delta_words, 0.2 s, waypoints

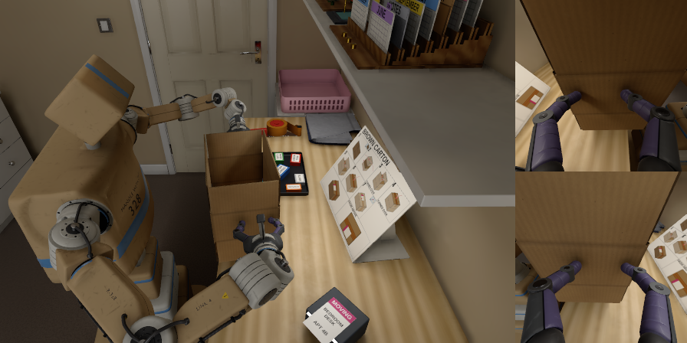R -14 630 619, -14 31 94, 99 0 14, 60, tips 0 -38 146, 0 38 146. L -60 629 914, 15 32 -94, -99 0 -16, 60, tips 0 38 146, 0 -39 147. Base. Camera 872, -1 60 80, 100 2 0

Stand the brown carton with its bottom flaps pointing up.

R left 2 up 1 away 5 tipaway 0 close 3t500502500i500498501 L left 1 up 1 near 6 tipaway 0 open 4t500502501i500498501 B502503498
